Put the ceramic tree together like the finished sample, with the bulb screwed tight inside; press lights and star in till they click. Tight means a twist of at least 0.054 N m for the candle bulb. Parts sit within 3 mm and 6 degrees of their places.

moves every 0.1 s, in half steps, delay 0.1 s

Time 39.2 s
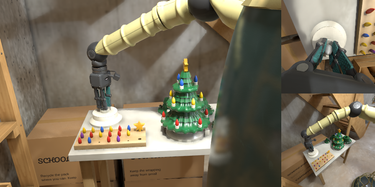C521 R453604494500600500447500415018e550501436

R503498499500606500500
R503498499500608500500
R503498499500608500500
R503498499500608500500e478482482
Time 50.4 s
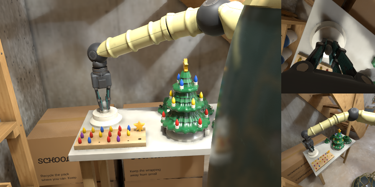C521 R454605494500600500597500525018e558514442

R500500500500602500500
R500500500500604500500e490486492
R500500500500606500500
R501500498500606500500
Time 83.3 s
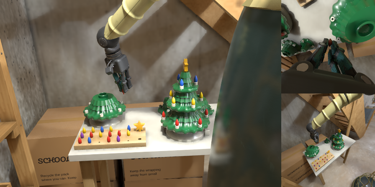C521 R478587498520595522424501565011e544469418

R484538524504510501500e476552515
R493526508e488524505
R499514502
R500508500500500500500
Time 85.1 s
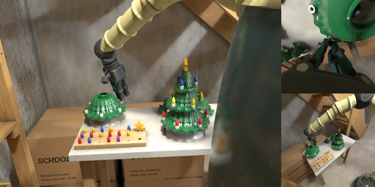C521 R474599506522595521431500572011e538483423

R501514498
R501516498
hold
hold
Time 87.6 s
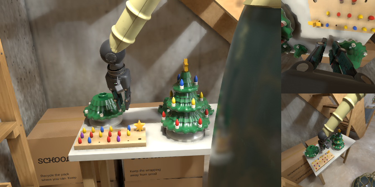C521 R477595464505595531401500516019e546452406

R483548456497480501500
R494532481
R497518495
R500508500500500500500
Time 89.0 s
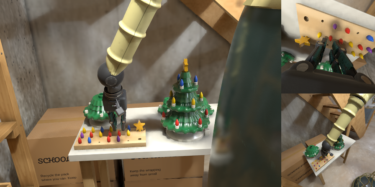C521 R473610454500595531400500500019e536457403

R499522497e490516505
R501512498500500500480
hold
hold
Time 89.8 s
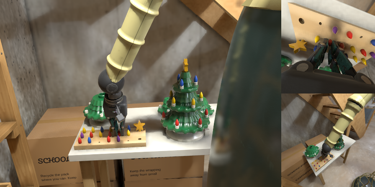C521 R473615454500595531400500500011e534460404

R500448513
R500430527
R500422557e565480532
R500418582e572492544
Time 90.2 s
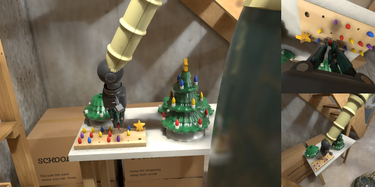C521 R473604457500595531400500500011e540455405

R497420598e567504547
R494424603e553512543
R485432604e535524541
R473442607e515538538
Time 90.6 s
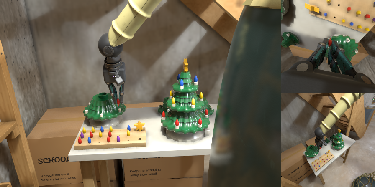C521 R472587477500595530400500500011e555455414

R458460610e490558537
R446476613e469578536
R436498605e451596534
R438520593e442606529
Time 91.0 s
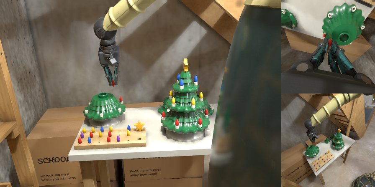C521 R464577501500596529400500500011e554468423

R450548568e447598521
R467570542e458582514
R484570518e474556508
R492560504e485536506
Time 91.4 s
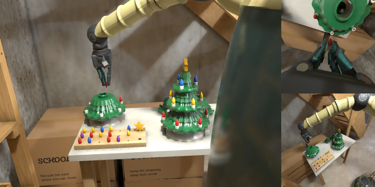C521 R455586517500596529400500500011e544490429

R498538499e492520504
R499518497e497508501
R499508497e500504500
R499504497e500502500
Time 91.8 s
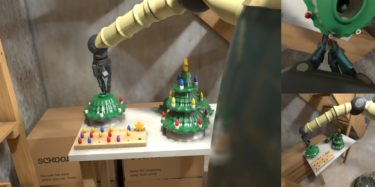C521 R454595517500595531400500500011e542495430

hold
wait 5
R500500500
R502504501
R501510503
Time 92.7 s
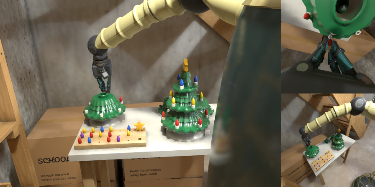C521 R454596517500595531400500500011e541495430

R499512502
R500510500
R500510500
R500510500
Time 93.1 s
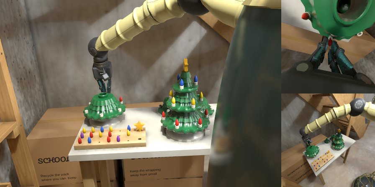C521 R454598517500595530400500500011e541497430

R500510500
R501512498
R501514498
R500516500
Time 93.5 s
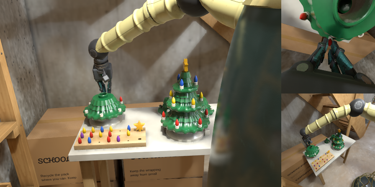C521 R454600518499595531400499500011e541498430

R500514500501500498500
hold
hold
hold
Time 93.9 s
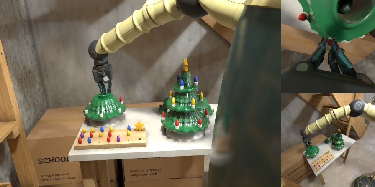C521 R454601518500595531400500500011e540499430

R501502498
R501500498500500500510
R501500498500500500508
hold
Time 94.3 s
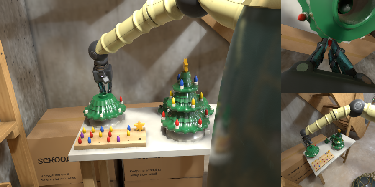C521 R454601517500595531400500500020e540498430

hold
R498496499
R498484499
R500468500
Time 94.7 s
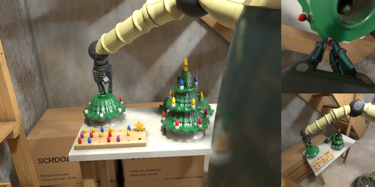C521 R454601517500595531400500500020e540498430

R501442496500502500500
R502422486500506500500e512450489
R507418458500522500500e510428476
R515430427498540499500e500414460
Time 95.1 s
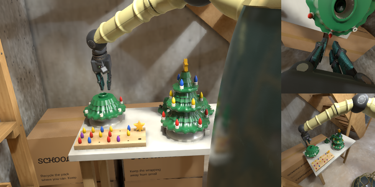C521 R454587515501595531400500504020e542491428

R520446401498556499500e489406444
R523462383500568500500e479408434
R525482378500572500500e474424432
R527498374498572499500e470438431
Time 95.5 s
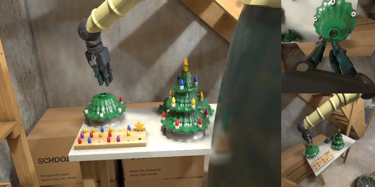C521 R458577493513595529411499546020e540470417

R527518374496572499500e466454436
R525534378496570499500e466468445
R523552383498568499500e463484452
R520566393498562499500e462498462
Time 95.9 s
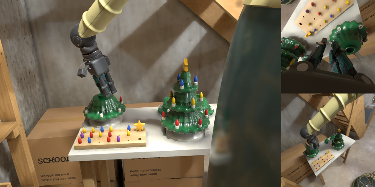C521 R464581467525595517446499584020e534459403

R515584421498546499500e463520484
R509592453498528499500e466538501
R505586478e472544510
R502564492498504499500e479536512
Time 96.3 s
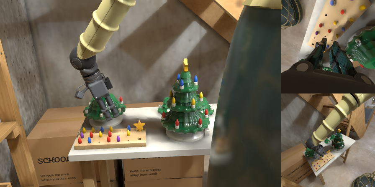C521 R467599452530595509473500596020e526462398

R501536498
R500516500
R501508498
hold
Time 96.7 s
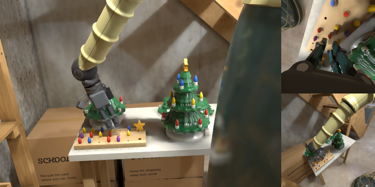C521 R467607452530595508474500596020e523467400

R500500500
hold
R500500500
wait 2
R501512498
R503526497
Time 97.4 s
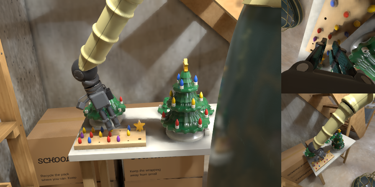C521 R467607451530595508473500596020e522467400

R503534497e504522520
R500530500e513524532
R500522500e510518522
R500512500500500500480
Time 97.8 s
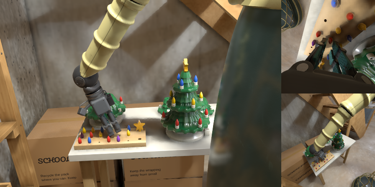C521 R467613451530595508474500596020e523472404

hold
hold
hold
R500498500
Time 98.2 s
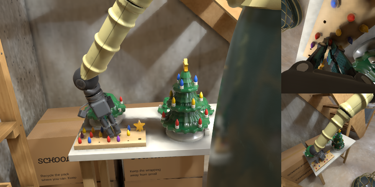C521 R467615451530595508474500596011e523473405

R500484500
R497468501502498501500
R492444512500486500500
R482424528500468500500e527466500
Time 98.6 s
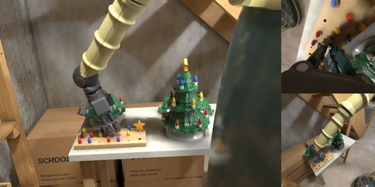C521 R467611451530595508473500596011e524471404

R467414555500440500500e537472514
R456412576500416500500e541480522
R449416586500406500500e544490531
R444424587500404500500e548502541
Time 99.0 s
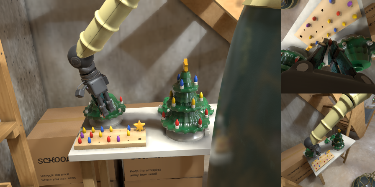C521 R461593462524595520435500576011e531465406

R444438587500402500500e549516550
R447454586502404501500e549530556
R451470581502408501500e552550567
R452484575502414501500e545564567
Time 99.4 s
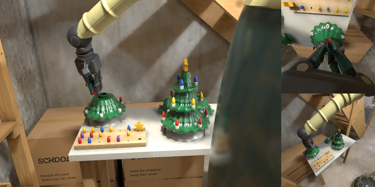C521 R449579481505595530401501514011e542468416

R455496574501418503500e535574562
R454508569501422503500e522584554
R458520564502426501500e510594547
R466546552502438501500
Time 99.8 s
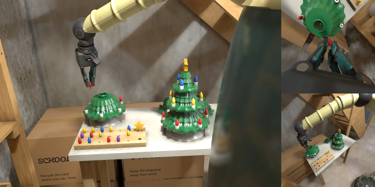C521 R439577497487595527411500454011e549484429

R475570538501454503500
R485576520499474502500
R494564506
R499542497
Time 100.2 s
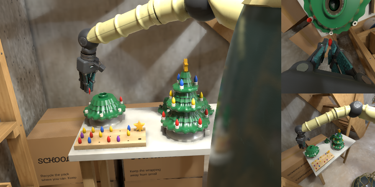C521 R434589506478595520432500426011e547503435

R499520496
R499508497
R499506497500500500500
hold
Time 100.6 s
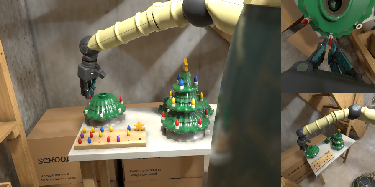C521 R433595506477595521433500426011e546506435

R500500500
hold
hold
hold
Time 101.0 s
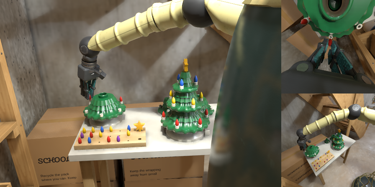C521 R433596506477595521433500426011e546506435

hold
R501500498
R501504498
R500508500
R498512499
R498512499
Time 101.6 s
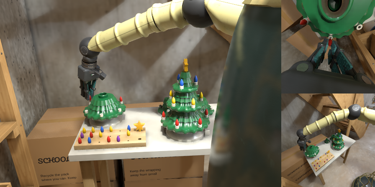C521 R433597506477595521433500426011e546506435

R500510500
R500508500
R501510498
R501514498
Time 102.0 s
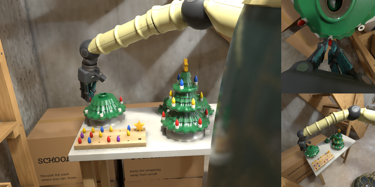C521 R433599506477595521433500426011e545508435

R501516498
R501518498
hold
hold
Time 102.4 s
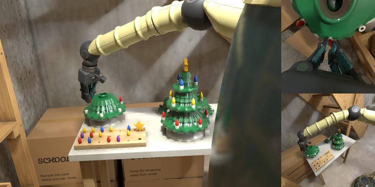C521 R433600506477595521433500426011e545508435

hold
R501504498
R501500498500500500510
R501500498500500500508e503504503
hold
